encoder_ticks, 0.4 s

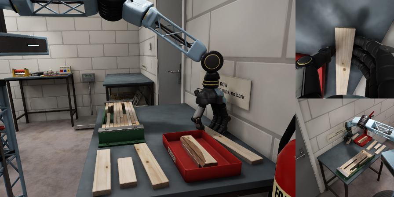R joints -33 84 -34 52 -137 -54 145, 887 278 24, 1 0 -100, 82 57 0, 42, tips 0 -35 176, 30 30 178, 0 30 178, -30 30 178. Torso joints 709. Camera 855 -524 336, -27 94 -22, 96 27 -3
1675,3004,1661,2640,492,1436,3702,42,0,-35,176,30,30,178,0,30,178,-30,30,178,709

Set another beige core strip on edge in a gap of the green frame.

1662,2994,1662,2666,497,1448,3696,26,0,-26,174,30,25,177,0,25,177,-30,25,177,709
